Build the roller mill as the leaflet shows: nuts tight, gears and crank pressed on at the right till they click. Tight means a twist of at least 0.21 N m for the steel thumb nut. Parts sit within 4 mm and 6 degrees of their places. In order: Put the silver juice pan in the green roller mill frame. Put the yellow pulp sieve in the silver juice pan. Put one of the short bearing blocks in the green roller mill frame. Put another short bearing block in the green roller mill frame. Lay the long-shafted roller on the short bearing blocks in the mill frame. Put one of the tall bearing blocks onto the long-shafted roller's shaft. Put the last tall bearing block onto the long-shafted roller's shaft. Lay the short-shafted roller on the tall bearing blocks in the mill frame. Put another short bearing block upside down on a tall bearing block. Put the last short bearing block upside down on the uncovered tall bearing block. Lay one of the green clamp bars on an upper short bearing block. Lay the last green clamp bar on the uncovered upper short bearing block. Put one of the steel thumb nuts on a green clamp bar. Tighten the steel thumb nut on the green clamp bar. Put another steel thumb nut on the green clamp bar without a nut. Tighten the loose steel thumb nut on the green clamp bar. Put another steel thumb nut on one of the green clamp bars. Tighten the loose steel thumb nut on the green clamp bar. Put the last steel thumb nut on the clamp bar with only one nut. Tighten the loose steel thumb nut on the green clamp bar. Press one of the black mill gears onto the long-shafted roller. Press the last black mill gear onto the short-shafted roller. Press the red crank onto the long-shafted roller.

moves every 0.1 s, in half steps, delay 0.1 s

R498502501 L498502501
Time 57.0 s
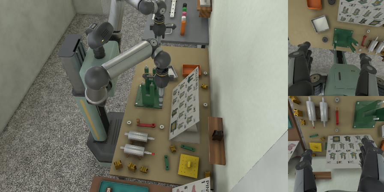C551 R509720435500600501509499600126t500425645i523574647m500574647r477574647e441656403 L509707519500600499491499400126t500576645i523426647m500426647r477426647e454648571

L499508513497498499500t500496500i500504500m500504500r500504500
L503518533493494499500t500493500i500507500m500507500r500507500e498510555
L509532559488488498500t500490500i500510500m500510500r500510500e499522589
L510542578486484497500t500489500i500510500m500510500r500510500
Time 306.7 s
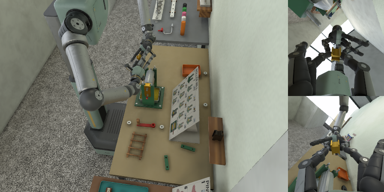C551 R479732512512498599570429490040t500470645i523603629m500528647r477602629e432680394 L483736524475490404570429489019t500519644i523420645m500482645r477422645e480682642

R498500514
hold
hold
R498502500
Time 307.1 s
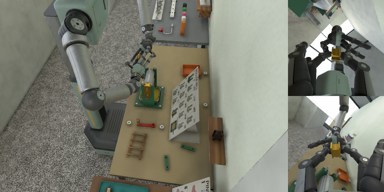C551 R479732515513498599570429490040t500470645i523603629m500528647r477602629e433681395 L483736524475490404570429489019t500519644i523420645m500482645r477423645e480682642

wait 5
R500502502498500500500
R500502502496502501500
hold
hold
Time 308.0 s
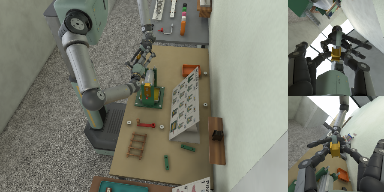C551 R479732515513500599570430491040t500470645i523603629m500528647r477602629e433681395 L483736524475490404570429489019t500519644i523420645m500482645r477423645e480682642

R498502500
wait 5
Rt500503500m500496500
Rt500507500m500492500
Rt500510500m500489500
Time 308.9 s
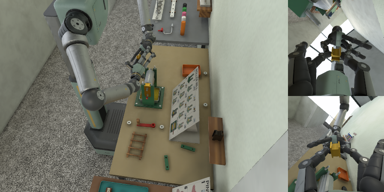C551 R479732515513500599570430491035t500473645i523603629m500525647r477602629e433681395 L483736524475490404570429489019t500519644i523420645m500482645r477423645e480682642

Rt500510500m500494499
Rt500505500m500494499
Rt500502499m500495498
Rt500508497i500498502m500485495r500496503
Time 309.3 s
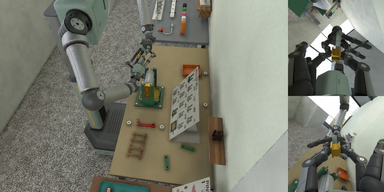C551 R479732515513500599570430491023t500479645i523603629m500519647r477602629e433681395 L483736524475490404570429489019t500519644i523420645m500482645r477423645e480682642

Rt500514494i500495505m500477490r500494505
Rt500516493i500492506m500475489r500494505
Rt500517493i500493506m500475489r500494505
Ri500494505r500494505
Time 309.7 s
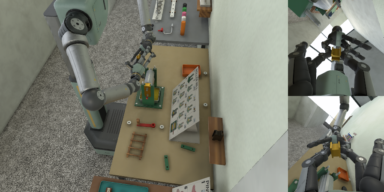C551 R479732515513500599570430491019t500480644i523595635m500517646r477596634e433681395 L483736524475490404570429489019t500519644i523420645m500482645r477423645e480682642

Rt500516494i500493505r500493505
Rr500493504
Ri500497502r500493504 Lt500493498m500512496
Ri500501499r500493504 Lt500499500m500501500
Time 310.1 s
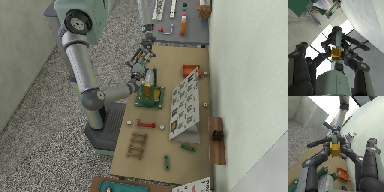C551 R479732515513500599570430491019t500480644i523586642m500517646r477588640e433681395 L483736524475490404570429489020t500519644i523420645m500482646r477423645e480682642

Rr500493504 Lt500501500m500499500
Rr500493504
Lt500501499m500500499
Lt500501500i500499499m500500499r500498499
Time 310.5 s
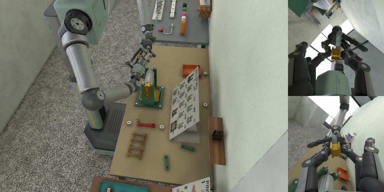C551 R479732515513500599570430491019t500480644i523584643m500517646r477580644e433681395 L483736524475490404570429489024t500521644i523420645m500480646r477423645e480682642

Lt500505500i500497499m500496500r500497499
Lt500507500i500487493m500493500r500486493
Lt500506501i500486492m500494501r500483491
Li500489493r500484490
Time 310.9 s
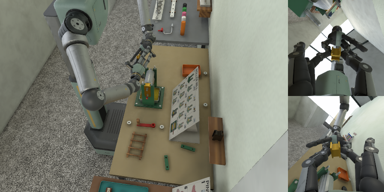C551 R479732515513500599570430491019t500480644i523584643m500517646r477579645e433681395 L483736524475490404570429489034t500526644i523410639m500474646r477411639e480682642

Lr500489492
Lt500501500i500496496
Lt500501500i500496497
Li500496496r500496497
